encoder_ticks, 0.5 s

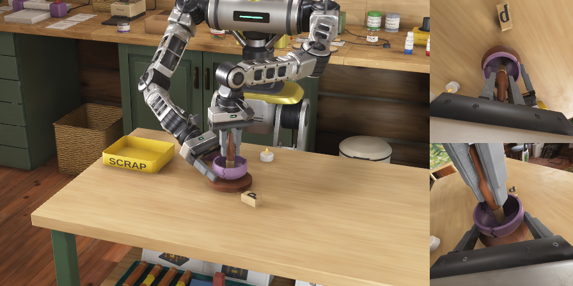R joints 42 14 -49 67 -95 39 -54, 573 50 36, 36 83 -43, 92 -40 0, 92. L joints 79 6 -75 48 -108 93 -107, 577 66 97, 0 0 -100, 55 -84 0, 25. Torso joints 435. Camera 2099 496 815, -87 -27 -40, -30 96 0
2526,2204,1494,2811,965,2497,1437,92,2945,2120,1200,2594,821,3104,829,25,435

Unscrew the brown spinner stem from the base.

2525,2202,1487,2800,958,2499,1437,92,2918,2113,1269,2594,754,3132,1594,15,436
